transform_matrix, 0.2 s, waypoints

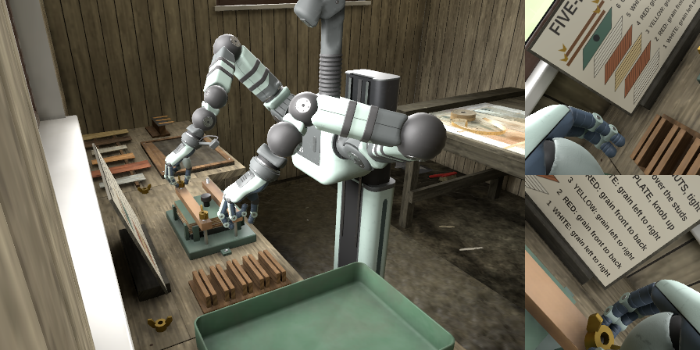R 505 -105 117, -1 1 -100, 100 0 -1, 16, tips 12 23 104, 19 52 105, 6 52 105, -9 36 47. L 477 292 178, -1 0 -100, -98 18 1, 32, tips 13 -17 104, 20 -62 105, 5 -62 105, -8 -34 55. Base. Camera 757 994 611, -39 -83 -40, -90 44 -3
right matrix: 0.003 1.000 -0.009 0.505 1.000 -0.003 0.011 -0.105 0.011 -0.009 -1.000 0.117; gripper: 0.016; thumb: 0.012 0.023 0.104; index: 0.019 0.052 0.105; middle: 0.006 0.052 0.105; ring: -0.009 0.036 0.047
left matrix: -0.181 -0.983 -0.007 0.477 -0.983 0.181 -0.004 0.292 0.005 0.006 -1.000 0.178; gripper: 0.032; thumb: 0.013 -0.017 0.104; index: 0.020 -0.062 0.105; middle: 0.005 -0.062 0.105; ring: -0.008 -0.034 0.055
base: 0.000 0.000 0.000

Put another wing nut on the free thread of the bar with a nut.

right matrix: 0.003 1.000 -0.010 0.505 1.000 -0.003 0.011 -0.104 0.011 -0.010 -1.000 0.118; gripper: 0.001; thumb: 0.012 0.026 0.103; index: 0.019 0.050 0.104; middle: 0.006 0.051 0.104
left matrix: -0.121 -0.993 0.011 0.488 -0.993 0.121 -0.009 0.293 0.008 -0.012 -1.000 0.171; gripper: 0.034; thumb: 0.013 -0.016 0.104; index: 0.020 -0.063 0.105; middle: 0.005 -0.063 0.105
